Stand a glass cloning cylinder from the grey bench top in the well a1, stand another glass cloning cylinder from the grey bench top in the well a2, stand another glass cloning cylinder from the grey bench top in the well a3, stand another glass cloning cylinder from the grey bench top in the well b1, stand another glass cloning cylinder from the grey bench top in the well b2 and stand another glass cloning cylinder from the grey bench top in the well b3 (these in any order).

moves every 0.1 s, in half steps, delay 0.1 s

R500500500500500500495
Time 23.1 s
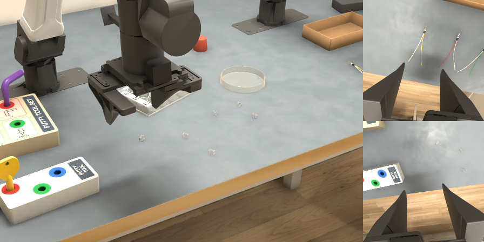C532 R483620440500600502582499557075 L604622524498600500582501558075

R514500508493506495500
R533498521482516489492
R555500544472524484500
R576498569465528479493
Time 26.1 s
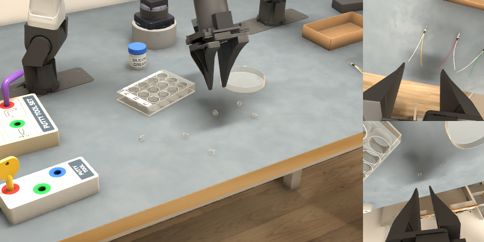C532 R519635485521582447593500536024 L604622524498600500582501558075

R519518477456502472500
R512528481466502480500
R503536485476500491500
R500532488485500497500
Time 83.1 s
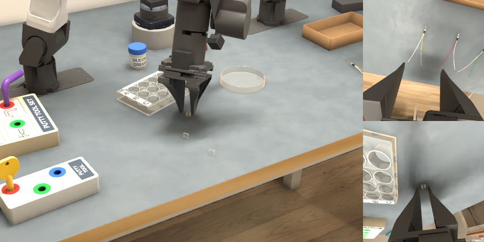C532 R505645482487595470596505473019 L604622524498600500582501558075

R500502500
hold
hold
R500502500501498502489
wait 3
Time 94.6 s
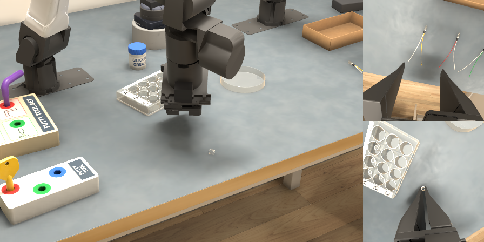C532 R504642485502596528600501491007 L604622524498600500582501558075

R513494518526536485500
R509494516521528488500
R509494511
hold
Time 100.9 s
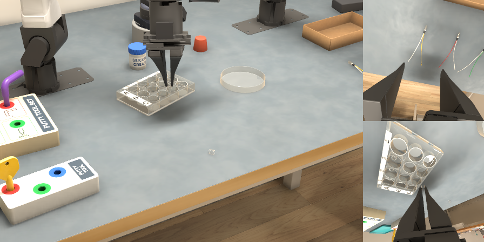C532 R493637494503594467600499505007 L604622524498600500582501558075

R469514527500482496500
R484516516
hold
R503504505500498496500
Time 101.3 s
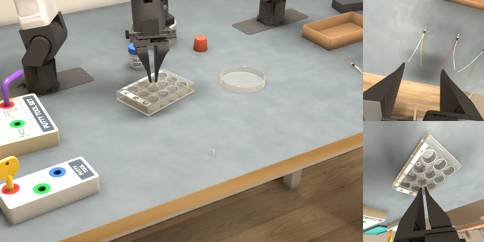C532 R488638497506594468599498515007 L604622524498600500582501558075

R509500504
hold
R506498503
hold
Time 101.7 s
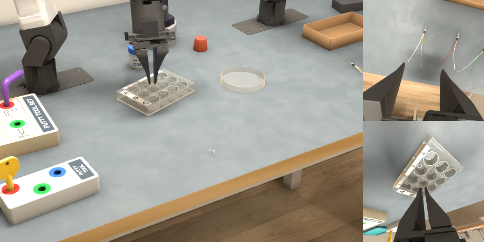C532 R488639497507594468599498515007 L604622524498600500582501558075

hold
R505508504503502501500
R505516504504502502500
R505522504503504505500
R505526504504504507500
R504524502504504507500
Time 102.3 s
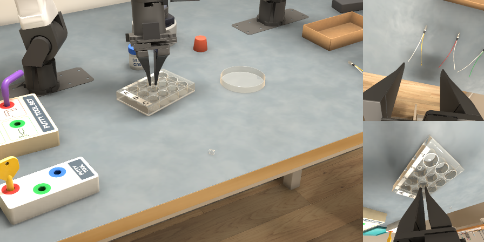C532 R488640498504595468599500514007 L604622524498600500582501558075

R504520502
R504516502502502503500
R504514502
R504512502502502503500
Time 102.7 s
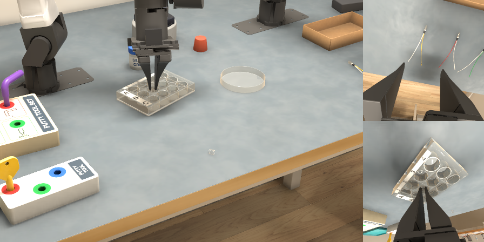C532 R488642498502595469599503514007 L604622524498600500582501558075

R501512502
R504508502
R504504502502502499500
hold
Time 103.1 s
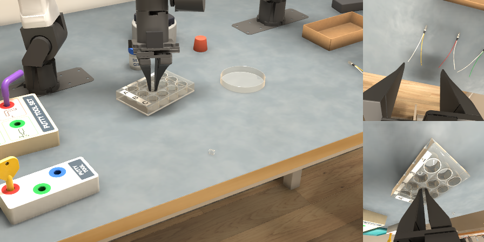C532 R488643498501595469599504514007 L604622524498600500582501558075

hold
R505502501501502497505
hold
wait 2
R505502501501502497497
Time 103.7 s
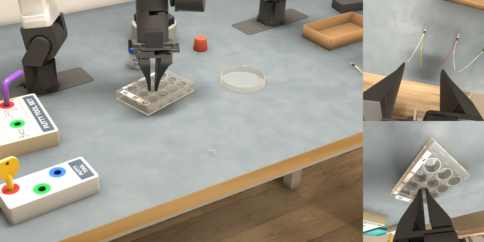C532 R488643498501595469599504514009 L604622524498600500582501558075

hold
R505502501501502497505
hold
R501496502
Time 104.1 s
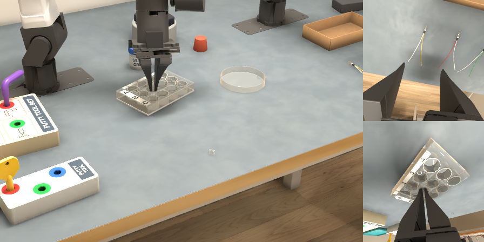C532 R489643498501595469599504514005 L604622524498600500582501558075

R495486503501498497500
R492476502500494496500
R492466502499492491500
R500462493495486491500
R517468477486476492500
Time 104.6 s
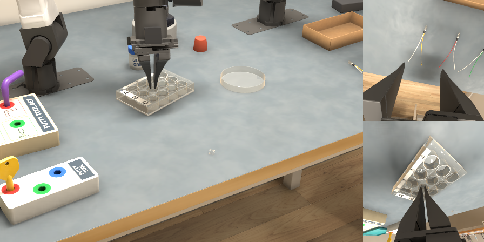C532 R488640498505595468599500516005 L604622524498600500582501558075

R533476461479466496500
R547480445472456495500
R557484435470450492519
R553496428471446494500
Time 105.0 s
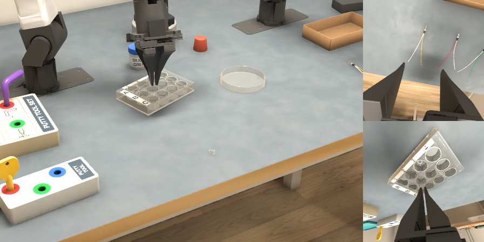C532 R491638493512592462595501531012 L604622524498600500582501558075

R550504426472444495500
R553508428475440493500
R554512430477440492500
R559512430478438490500
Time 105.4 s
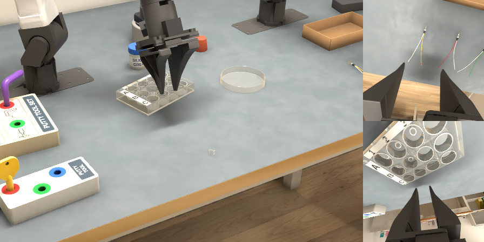C532 R497638484524587457586502551024 L604622524498600500582501558075

R563510429479438484500
R567508427480436481500
R566508426481436479500
R567510425480436477500
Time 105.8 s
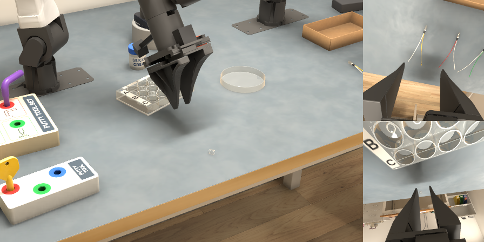C532 R504639473539582457572502569024 L604622524498600500582501558075

R569506424479436475500
R576498420478438473500
R573496419480444472500
R565500421484454477500
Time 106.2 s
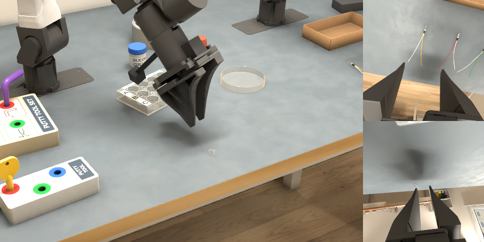C532 R511641462555574463554502584024 L604622524498600500582501558075

R554502432
R544504445492478486500
R538498458494486490500
hold
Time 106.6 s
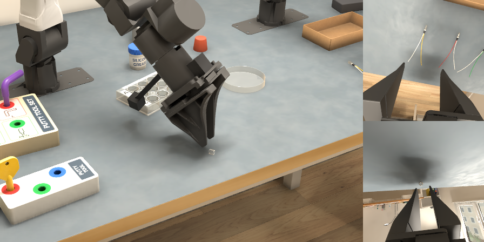C532 R515644454562571467545501589024 L604622524498600500582501558075

R521492481
R515490489
R511490491
hold
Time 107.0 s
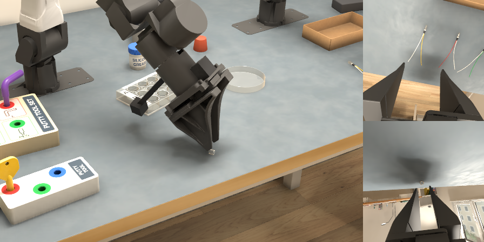C532 R516644453564570468543501590024 L604622524498600500582501558075

hold
R504504491497500499500
R499518491498500504495
R496526493500500507500
R494532494501500509500
R493530495
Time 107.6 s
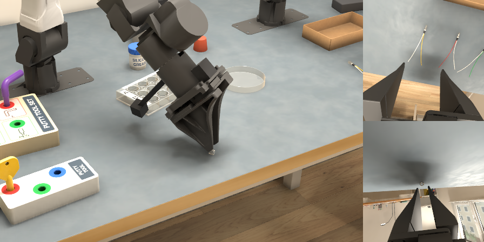C532 R516646453562572469543502590019 L604622524498600500582501558075

hold
hold
R497512495499500503488
hold
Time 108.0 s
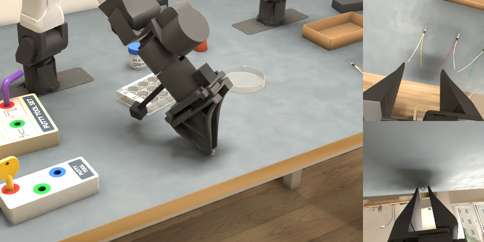C532 R516647453562572469543502590007 L604622524498600500582501558075

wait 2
R492506498501506506500
R485492506505516513500
R477488516510528522500
R470494524516538532500
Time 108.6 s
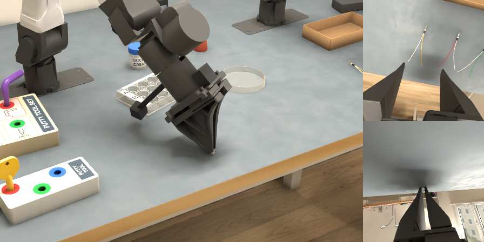C532 R515647454559574468546502589007 L604622524498600500582501558075

R470496533519542537500
R473494538522546538500
R474496540523548540500
R472502544526550541500
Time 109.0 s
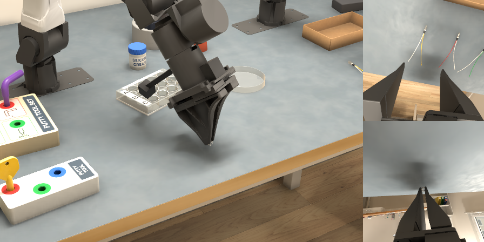C532 R515644458544583466559502580007 L604622524498600500582501558075

R469504546527550540500
R468502548528548537500
R471500549529548534500
R476498551531548533500
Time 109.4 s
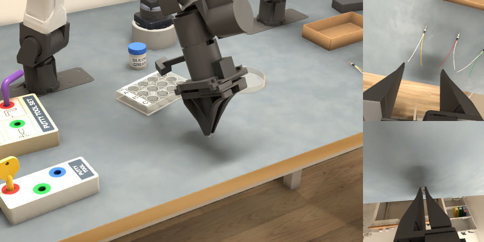C532 R514643463525592469574502568007 L604622524498600500582501558075

R480498553531546530500
R483500556535546529500
R483500556535546526500
R485500555537546525500
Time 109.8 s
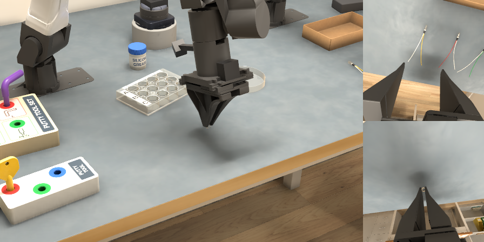C532 R513642468510597479585503552007 L604622524498600500582501558075

R489498553538548522500
R490498552539548519500
R492498551539548517500
R495498551540548514500
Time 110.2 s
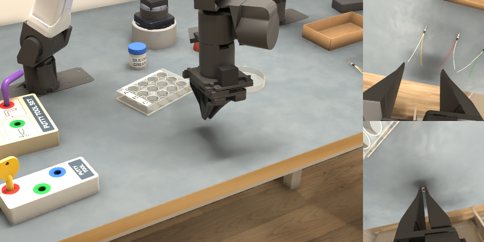C532 R513641474500600493593503536007 L604622524498600500582501558075

R496500549540548514500
R496502549541548511500
R499500547541548507500
R507490544539548496500
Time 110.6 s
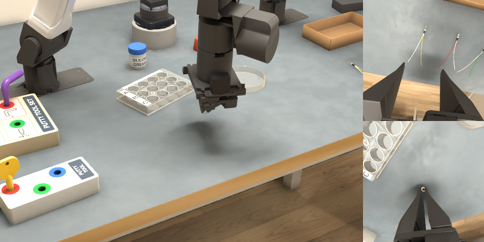C532 R512641480495599510598503517007 L604622524498600500582501558075

R510486542538548490500
R508490542538546490500
R508490542537544488500
R512486537535544485500
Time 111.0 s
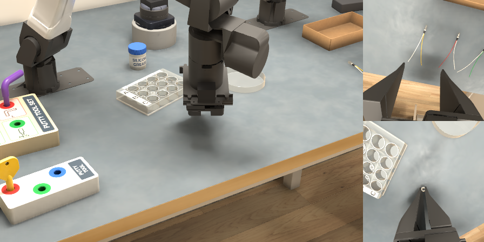C532 R511642485500596527600501497007 L604622524498600500582501558075

R510488533531538485500
R504494528525532488500
R503496521
hold
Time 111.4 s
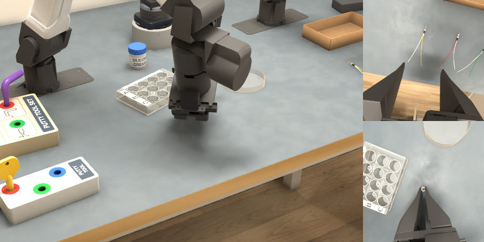C532 R510643490507592539599500483007 L604622524498600500582501558075

hold
R512490498
R511492496500506493500
R510492497
